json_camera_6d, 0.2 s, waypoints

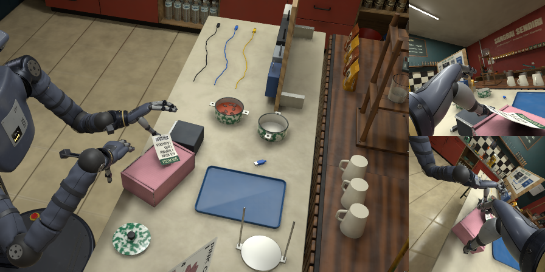R -290 91 1482, 6 56 83, 25 -81 52, 96, tips 15 -13 123, 21 106 124, 4 107 125, -13 107 122, -28 104 102. L -139 -47 1635, 86 44 24, -50 83 26, 96, tips 15 7 123, 21 -106 124, 4 -106 126, -12 -106 122, -28 -105 102. Base. Camera 1280, 3 -72 -69
{"right": {"position": [-0.290, 0.091, 1.482], "rotation": [-0.965, -0.176, 0.193, 0.253, -0.813, 0.525], "gripper": 0.096, "thumb": [0.015, -0.013, 0.123], "index": [0.021, 0.106, 0.124], "middle": [0.004, 0.107, 0.125], "ring": [-0.013, 0.107, 0.122], "little": [-0.028, 0.104, 0.102]}, "left": {"position": [-0.139, -0.047, 1.635], "rotation": [0.081, 0.348, -0.934, -0.498, 0.826, 0.264], "gripper": 0.096, "thumb": [0.015, 0.007, 0.123], "index": [0.021, -0.106, 0.124], "middle": [0.004, -0.106, 0.126], "ring": [-0.012, -0.106, 0.122], "little": [-0.028, -0.105, 0.102]}, "base": [0.000, 0.000, 0.000]}

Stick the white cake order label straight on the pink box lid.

{"right": {"position": [-0.290, 0.091, 1.482], "rotation": [-0.965, -0.176, 0.193, 0.253, -0.813, 0.525], "gripper": 0.096, "thumb": [0.015, -0.013, 0.123], "index": [0.021, 0.106, 0.124], "middle": [0.004, 0.107, 0.125], "ring": [-0.013, 0.107, 0.122], "little": [-0.028, 0.104, 0.103]}, "left": {"position": [-0.139, -0.047, 1.635], "rotation": [0.081, 0.348, -0.934, -0.498, 0.826, 0.264], "gripper": 0.096, "thumb": [0.016, 0.008, 0.123], "index": [0.021, -0.106, 0.125], "middle": [0.004, -0.105, 0.125], "ring": [-0.012, -0.107, 0.122], "little": [-0.028, -0.105, 0.102]}, "base": [0.000, 0.000, 0.000]}
